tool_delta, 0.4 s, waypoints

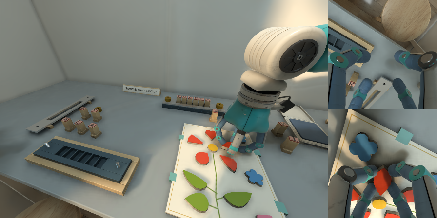R 175 241 204, 0 100 1, -57 1 -82, 23, tips 0 -18 124, 20 0 123, 0 19 123, -20 0 123. L -338 125 146, 1 100 0, -45 1 -89, 47, tips 0 30 123, 30 0 123, 0 -30 123, -30 0 123. Base. Head -10 33. Camera 260, 0 55 84, 100 0 0

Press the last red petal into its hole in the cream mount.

R500501493500500500509t500495500i504500499m500504499r496500500 L500500500500500500501t500500500i500500500m500500500r500500500
